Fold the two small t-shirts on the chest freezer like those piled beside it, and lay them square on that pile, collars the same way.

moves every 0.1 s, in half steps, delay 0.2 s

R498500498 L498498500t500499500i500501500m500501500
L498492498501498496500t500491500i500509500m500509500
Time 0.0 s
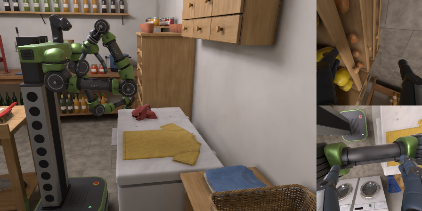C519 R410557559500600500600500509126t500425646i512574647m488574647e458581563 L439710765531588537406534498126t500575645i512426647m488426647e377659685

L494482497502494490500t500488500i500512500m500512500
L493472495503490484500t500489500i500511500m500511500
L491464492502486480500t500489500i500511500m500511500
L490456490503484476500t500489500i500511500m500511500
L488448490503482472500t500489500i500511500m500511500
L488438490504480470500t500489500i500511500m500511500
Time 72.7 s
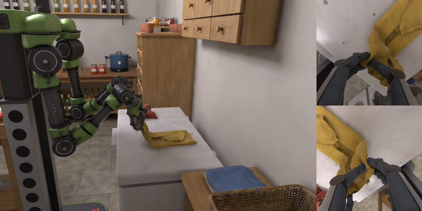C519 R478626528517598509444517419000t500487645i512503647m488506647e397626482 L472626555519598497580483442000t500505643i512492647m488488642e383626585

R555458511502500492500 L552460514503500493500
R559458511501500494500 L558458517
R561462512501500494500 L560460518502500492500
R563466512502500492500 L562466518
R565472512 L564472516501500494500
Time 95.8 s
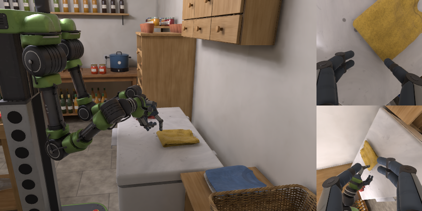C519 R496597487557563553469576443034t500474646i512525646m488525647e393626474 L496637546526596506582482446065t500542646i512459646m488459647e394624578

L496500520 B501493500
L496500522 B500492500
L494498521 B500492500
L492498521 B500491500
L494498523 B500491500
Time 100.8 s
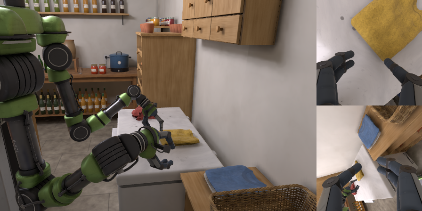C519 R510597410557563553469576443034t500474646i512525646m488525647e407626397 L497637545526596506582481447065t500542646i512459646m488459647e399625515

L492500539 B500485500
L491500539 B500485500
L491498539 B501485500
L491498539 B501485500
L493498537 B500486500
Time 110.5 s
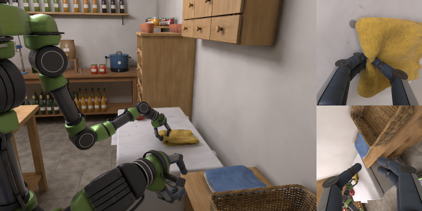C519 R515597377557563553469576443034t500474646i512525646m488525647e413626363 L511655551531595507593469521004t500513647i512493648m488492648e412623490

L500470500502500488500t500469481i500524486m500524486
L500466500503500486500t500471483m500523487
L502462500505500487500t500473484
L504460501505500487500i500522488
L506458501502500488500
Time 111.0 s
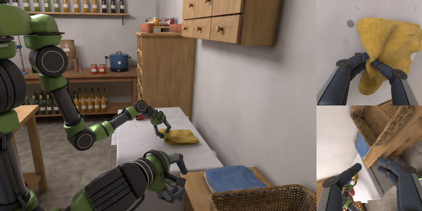C519 R515597377557563553469576443034t500474646i512525646m488525647e413626363 L511649551538592509590461521000t500510645i512496647m488493647e410624489

L508456502502500490500m500522488
L512452502
L514450503501500496500
L518448503
L520448504500500498500
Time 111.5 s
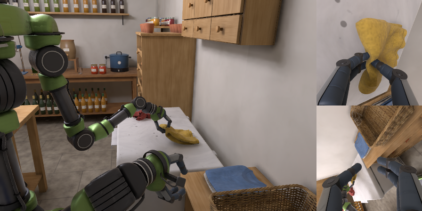C519 R515597377557563553469576443034t500474646i512525646m488525647e413626363 L514640552543590510587455520000t500510645i512496647m488493647e411623490

L522446504500500498500
L524444505501500496500
L526444505
L528446505
L529446506500500500500
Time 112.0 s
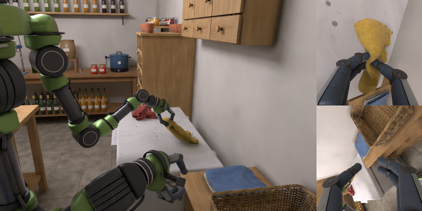C519 R515597377557563553469576443034t500474646i512525646m488525647e413626363 L519629553545589510586454520000t500510645i512496647m488493647e416621494

L531448508499502504500
L535448509498502508500
L537450509500502510500
L539452509500502510500
L539454508500502510500
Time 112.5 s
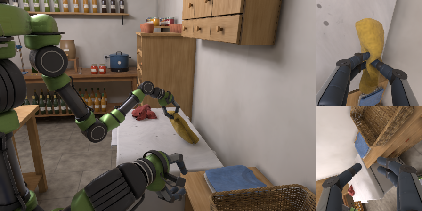C519 R515597377558563553469576443034t500474646i512525646m488525647e413626363 L526619555542590510588457519000t500510645i512496647m488493647e426617500

L537454509498502510500
L535454507498502510500
L531454506498504510500
L528456503500506512500
L522456500500508512500
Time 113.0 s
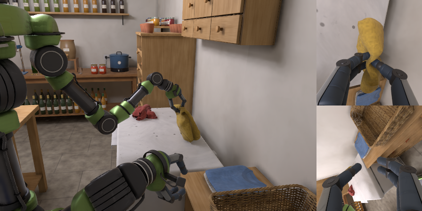C519 R515597377557563553469576443034t500474646i512525646m488525647e413626363 L533611557536593508591463518000t500509645i512496647m488493647e435610505

L518458499500510512500
L516458499502510513500
L514460501502510513500
L512462500500510510500
L511464498500510510500
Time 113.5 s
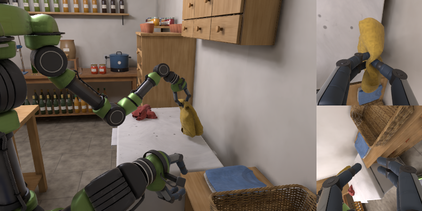C519 R515597377558563553469576443034t500474646i512525646m488525647e413626363 L538602557527596506595472512000t500509645i512496647m488493647e446601511

L509468498500510508500
L509470498500508508500
L507474497501506506500
hold
L500490498500502502500
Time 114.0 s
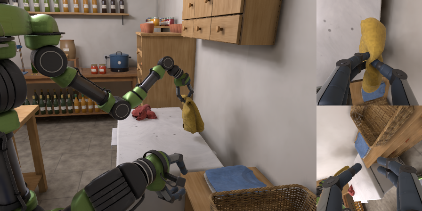C519 R515597377557563553469576443034t500474646i512525646m488525647e413626363 L540596557521598505597479506000t500509645i512496647m488493647e452594514

L498496498
hold
hold
hold
hold
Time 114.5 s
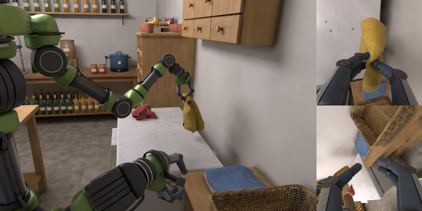C519 R515597377557563553469576443034t500474646i512525646m488525647e413626363 L541596557520598505598480505000t500509645i512496647m488493647e452593514

hold
hold
hold
hold
hold
hold
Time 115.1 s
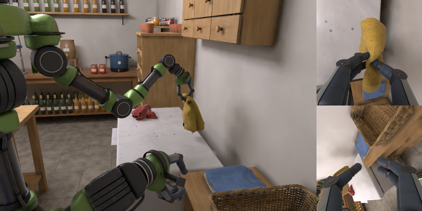C519 R515597377557563553469576443034t500474646i512525646m488525647e413626363 L541596557520598505598479505000t500509645i512496647m488493647e452593514

hold
L498496489502506500500
L499496482504512499500
L499496473504518499500
L500496469504520499500
L500496467504520499500
L502496468506522499500
L502496466506524499500
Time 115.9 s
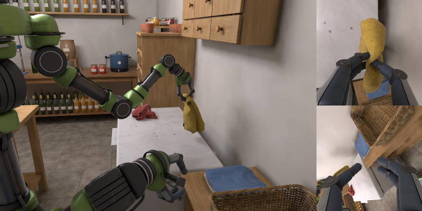C519 R515597377557563553469576443034t500474646i512525646m488525647e413626363 L541595553521598505598479495000t500509645i512496647m488493647e452594512

L501496462506524499500
L502496460504526499500
L504496458506526499500
L504494458506528499500
L504494456506528499500
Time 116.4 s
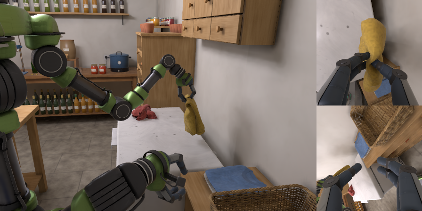C519 R515597377557563553469576443034t500474646i512525646m488525647e413626363 L542595546523597506595479478000t500509645i512496647m488493647e452595510

L505494454506530499500
L505496452506532499500
L505496452508534500500
L505496452509534498500
L506496448509534498500
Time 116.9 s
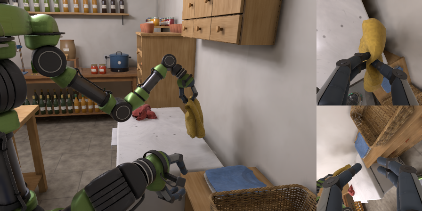C519 R515597377557563553469576443034t500474646i512525646m488525647e413626363 L543594537524597505588480457000t500509645i512496647m488494646e454596508

L506496446509534498500
L508496447509536498500
L508496447511536498500
L511496445513536496500
L511496443513536494500
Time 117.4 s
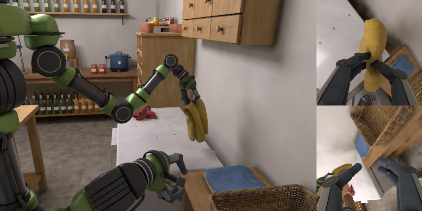C519 R515597377557563553469576443034t500474646i512525646m488525647e413626363 L545594526527596505575483436000t500509645i512496647m488494646e455596504

L511496441515536495500
L513496441516538493500
L516496440516538493500
L516496440516538493500
L518496438516538493500
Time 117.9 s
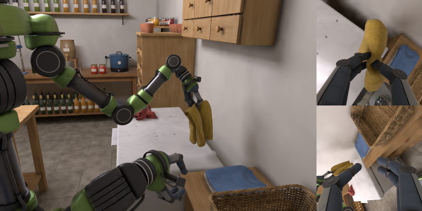C519 R515597377557563553469576443034t500474646i512525646m488525647e413626363 L548593515532594508555488417000t500509645i512496647m488494646e457596499

L519496441518538493500
L522498439518538493500
L521498441518540493500
L523498441518540493500
L523496443518540493500
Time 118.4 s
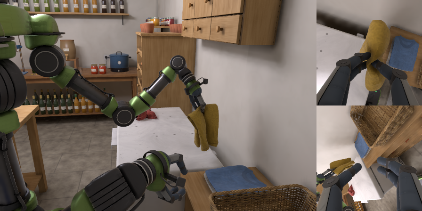C519 R515597377557563553469576443034t500474646i512525646m488525647e413626363 L552593504539592510533496406000t500509645i512496647m488494646e459595495

L523498443518538493500
L523498443520538494500
L525498444522536492500
L525498444524536492500
L527498446524534492500
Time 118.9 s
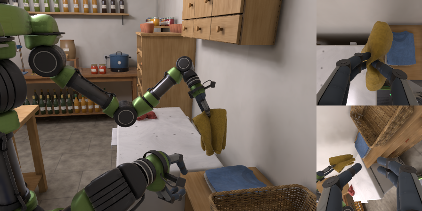C519 R515597376557563553469576443034t500474646i512525646m488525647e413626363 L558593492545589510506508400000t500509644i512496647m488494646e463593489

L527498446526534493500
L529498446526534491500
L528498448526534491500
L530498449524532490500
L529498453524532492500
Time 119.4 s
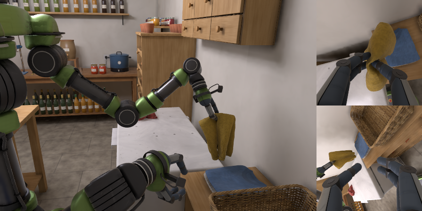C519 R515597376557563553469576443034t500474646i512525646m488525647e413626363 L565593479554583513480528406000t500509644i512496647m488494646e467590481

L531498453524532492500
L531498455524532492500
L531500457524530492500
L532500461524530492500
L531498463524530492500
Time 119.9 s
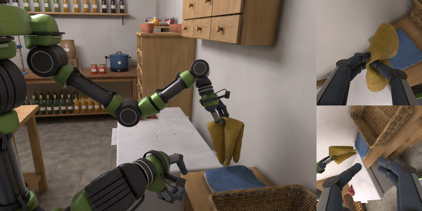C519 R515597376557563553469576443034t500474646i512525646m488525647e413626363 L572593470561578514462544419000t500509644i512496647m488494646e470586475

L533498468524528492500
L532498470524526492500
L532498471524524492500
L532500473524524492500
L533500476526522493500
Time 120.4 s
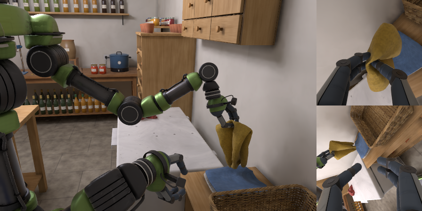C519 R515597376557563553469576443034t500474646i512525646m488525647e412626363 L579593462568572514450559436000t500509644i512496647m488494646e473581469

L535500476526520493500
L535500478523518494500
L534500480523518494500
L532502482522518494500
L532500484522518494500
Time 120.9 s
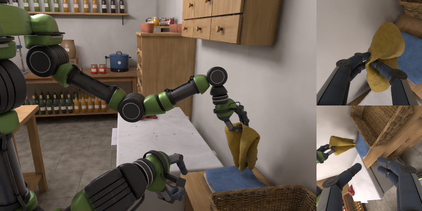C519 R515597376557563553469576443034t500474646i512525646m488525647e412626363 L586594458573567515446570454000t500509644i512496647m488494646e475576465

L531502488522516494500
L531500488520516494500
L531502488520514494500
L529500489517514495500
L526502491517514495500
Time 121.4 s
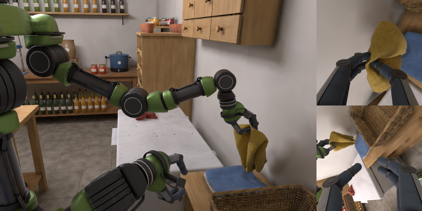C519 R515597376557563553469576443034t500474646i512525646m488525647e412626363 L594594454577561516444578472000t500509644i512496647m488494646e478570462

L526500493515512495500
L522502494515512497500
L515498495
hold
L500498500502502498500
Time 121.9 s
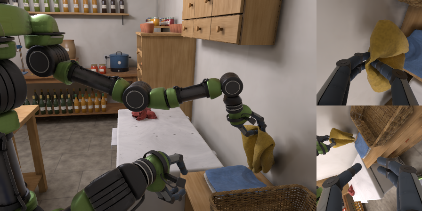C519 R515597376557563553469576443034t500474646i512525646m488525647e412626363 L600595452581557516445582487000t500509644i512496647m488494646e480563459

L496498501
hold
hold
hold
hold
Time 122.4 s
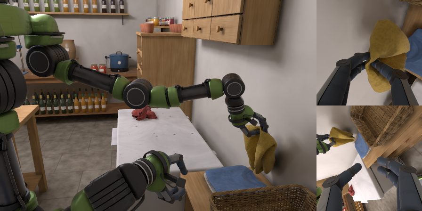C519 R515597376557563553469576443034t500474646i512525646m488525647e412626363 L601595452581556515445583490000t500509644i512496647m488494646e481561459

hold
L493496505
hold
hold
hold
